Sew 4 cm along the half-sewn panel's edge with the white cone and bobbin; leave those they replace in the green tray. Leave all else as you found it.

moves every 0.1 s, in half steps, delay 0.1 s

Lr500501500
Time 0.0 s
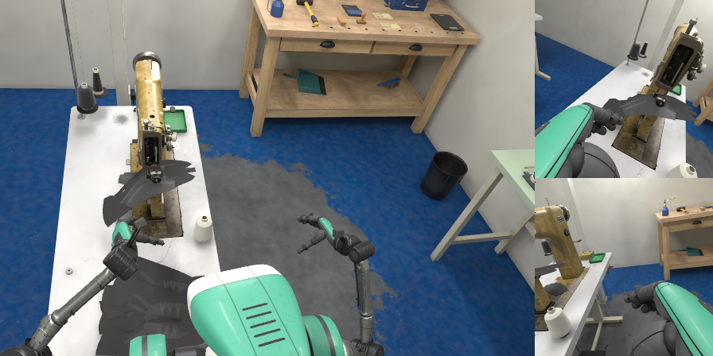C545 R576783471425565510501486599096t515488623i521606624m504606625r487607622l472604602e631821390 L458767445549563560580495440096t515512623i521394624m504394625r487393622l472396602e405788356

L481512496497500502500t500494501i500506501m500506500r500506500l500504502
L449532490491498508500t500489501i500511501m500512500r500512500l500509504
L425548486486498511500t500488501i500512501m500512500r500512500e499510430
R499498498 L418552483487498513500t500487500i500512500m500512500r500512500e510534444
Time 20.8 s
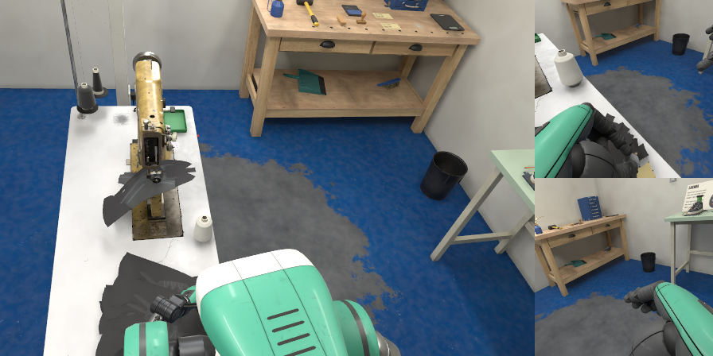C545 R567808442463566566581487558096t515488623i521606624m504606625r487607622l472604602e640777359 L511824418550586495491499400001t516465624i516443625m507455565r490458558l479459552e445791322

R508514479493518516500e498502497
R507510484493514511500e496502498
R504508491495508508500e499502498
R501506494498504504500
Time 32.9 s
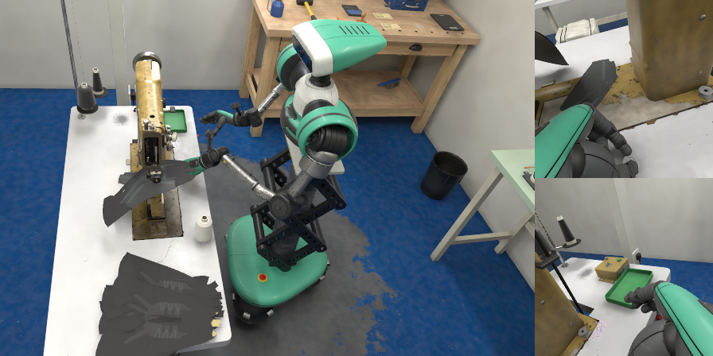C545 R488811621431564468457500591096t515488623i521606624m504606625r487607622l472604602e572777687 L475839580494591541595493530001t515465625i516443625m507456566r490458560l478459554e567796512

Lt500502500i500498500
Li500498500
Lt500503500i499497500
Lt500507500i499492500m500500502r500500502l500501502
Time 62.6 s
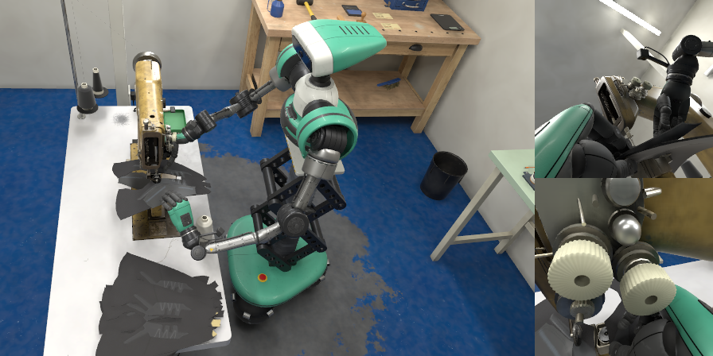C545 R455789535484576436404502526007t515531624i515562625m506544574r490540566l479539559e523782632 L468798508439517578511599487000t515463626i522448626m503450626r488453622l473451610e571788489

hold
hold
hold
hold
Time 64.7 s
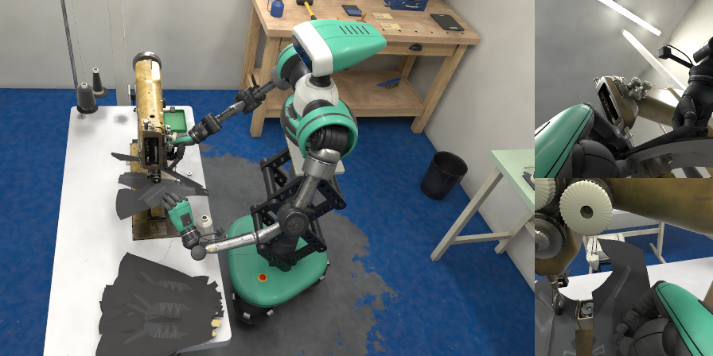C545 R460797543485576436402498521000t515542623i516555624m506543573r490540565l479539558e527785644 L468798508439517578511599487000t515463626i522448626m503450626r488453622l473451610e571788489

R493528526t500495501i500502501m500500502r500500502l500500501
R495542518r500500502l500500502
R496550512m500500502r500500502l500500503
R499552506m500500501r500500501
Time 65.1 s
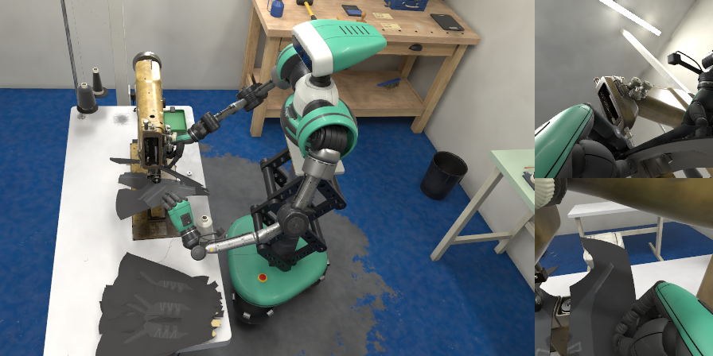C545 R459802549485576436402498521000t515540624i517555625m506543573r490540565l479539558e529785648 L468798508439517578511599487000t515463626i522448626m503450626r488453622l473451610e571788489

R501546502
R506530487
R509512473e497502481
R512498462
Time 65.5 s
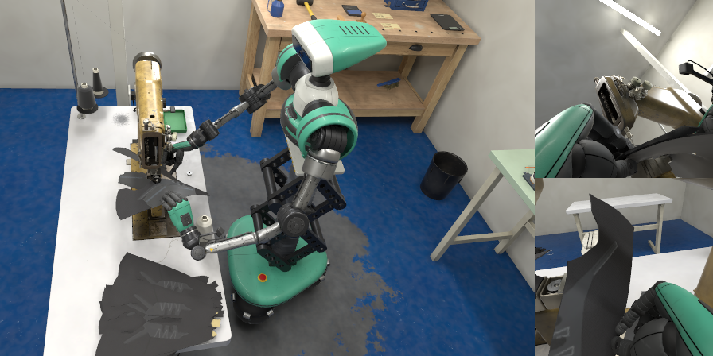C545 R459811549485576436402498521000t515538624i517556625m506543574r490540566l479539559e532787648 L468798508439517578511599487000t515463626i522448626m503450626r488453622l473451610e571788489

R511494458
R513492454
R513490457
R511480465
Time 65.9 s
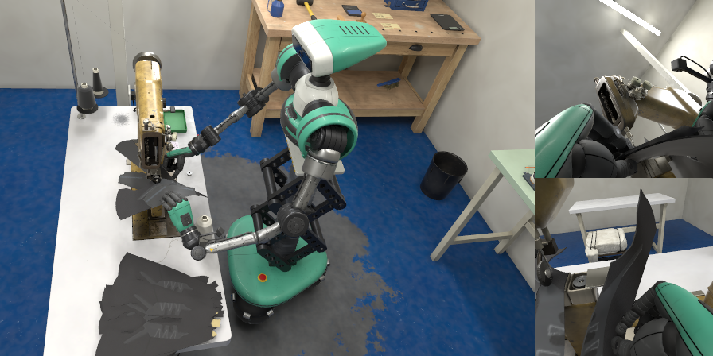C545 R461811540485576436402498521000t515538624i516556625m506543574r490540566l479539559e531788641 L468798508439517578511599487000t515463626i522448626m503450626r488453622l473451610e571788489

R507468474
R504452483
R501440490e479486489
R498434497t500504499i500497499e476482492
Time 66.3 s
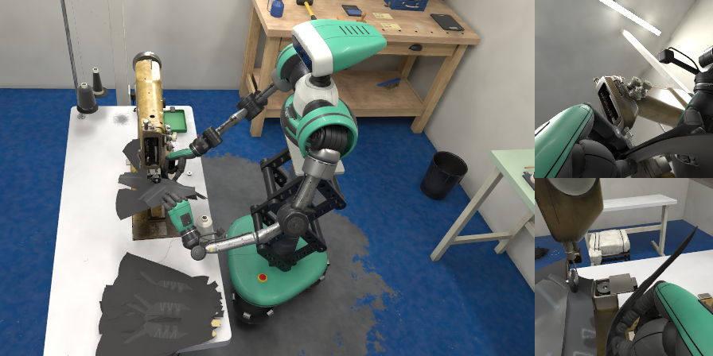C545 R462805534485576436402498521000t515538624i516556625m506543574r490540566l479539559e530787636 L468798508439517578511599487000t515463626i522448626m503450626r488453622l473451610e571788489

R493434497t501509497i501492497m500500497r500501498l500500498e478482490
R471444502498506497500t501514495i502488495r500500497l501500497e477480482
R452458506497510492500m500500497
R460476508499508494500m500500497r500500497l501501497
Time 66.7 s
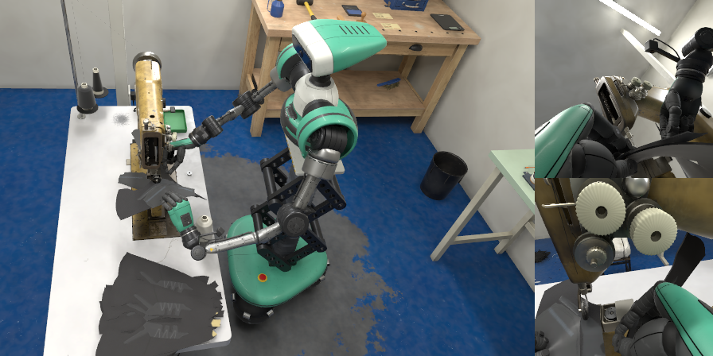C545 R460792534484575436403499522000t515542623i517552624m507543572r491541564l479539558e525784634 L468798508439517578511599487000t515463626i522448626m503450626r488453622l473451610e571788489

R483492503501504497500m500500497r500500497
Rm500500497l500500498
Rm500500497r499500497l500500498
Rm500500497l500500498
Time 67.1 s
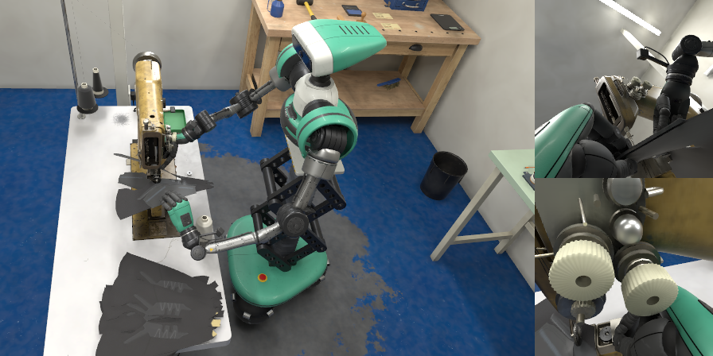C545 R455789535484576436404502526000t515542623i517552624m507544568r491540561l479540555e523782632 L468798508439517578511599487000t515463626i522448626m503450626r488453622l473451610e571788489

Rm500500497r500501497l500501498
Rm500500497r500501498l500501498
Rr500501498
Rm500501498r500501499l500501499
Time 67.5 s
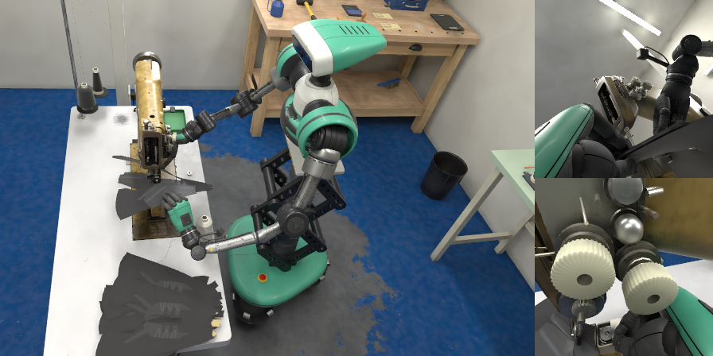C545 R455789535484576436404502526000t515542623i517552624m507544565r490541558l479541552e523782632 L468798508439517578511599487000t515463626i522448626m503450626r488453622l473451610e571788489

Rl500501499
Rr500501499
Rr499501499
Rr499501499
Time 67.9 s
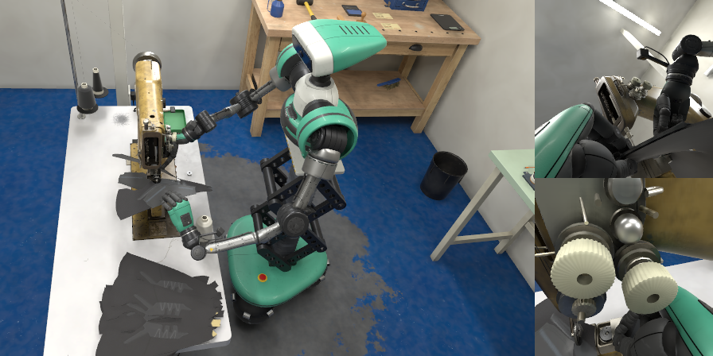C545 R455789535484576436404502526000t515542623i517552624m507545563r490542556l478542551e523782632 L468798508439517578511599487000t515463626i522448626m503450626r488453622l473451610e571788489

hold
Rr500501500
hold
hold
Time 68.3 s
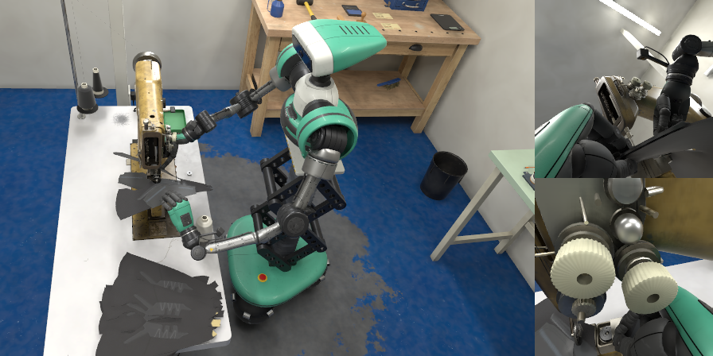C545 R455789535484576436404502526000t515542623i517552624m507545563r490543556l478542551e523782632 L468798508439517578511599487000t515463626i522448626m503450626r488453622l473451610e571788489

hold
hold
hold
hold
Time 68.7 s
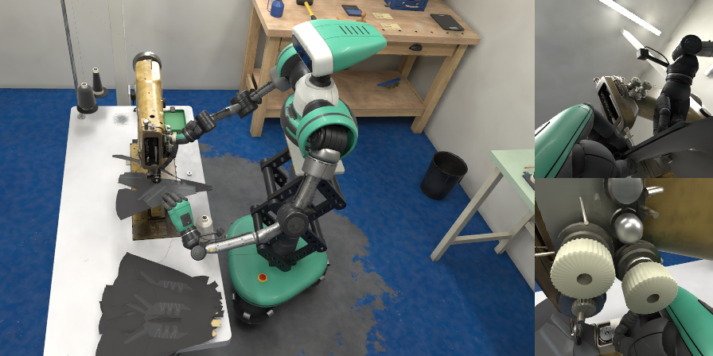C545 R455789535484576436404502526000t515542623i517552624m507545563r490543556l478542551e523782632 L468798508439517578511599487000t515463626i522448626m503450626r488453622l473451610e571788489

hold
hold
hold
R484502501499496503500t501508497i501493497l500500501
R471508499501492506500t501500499i500499499m500499505r500498503l500500503
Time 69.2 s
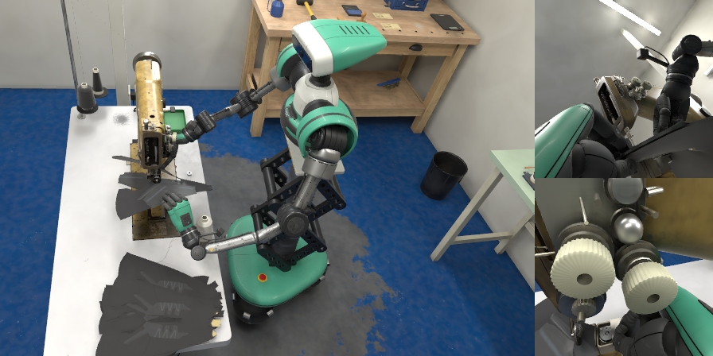C545 R455789535484576436404502526000t515542623i517552624m507545563r490543556l478542551e523782632 L468798508439517578511599487000t515463626i522448626m503450626r488453622l473451610e571788489

R469512500501492506500t500492501i499507501m500499509r500497506l500499505
R478512499t500490502i499510502m500499506r500498509l501498504
R488512500501498502500l500499503
R497512499t500495501m499500502r500500504
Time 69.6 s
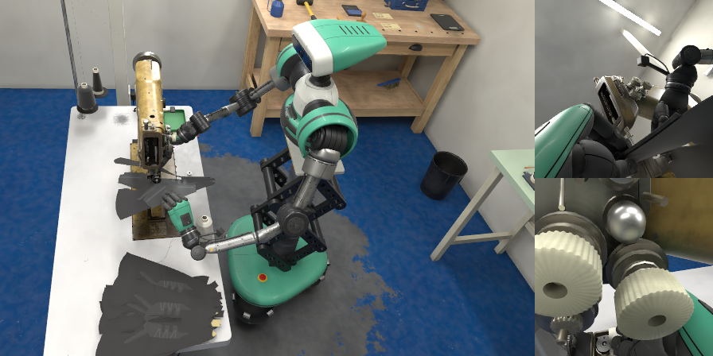C545 R450791535485576436402499522000t515536624i516558625m507544570r490540562l478541555e522781632 L468798508439517578511599487000t515463626i522448626m503450626r488453622l473451610e571788489

R501512502l500500502
R499512506m500500502
R496512509m500500502
R495510515t496498500i499500500m500500502l501500501
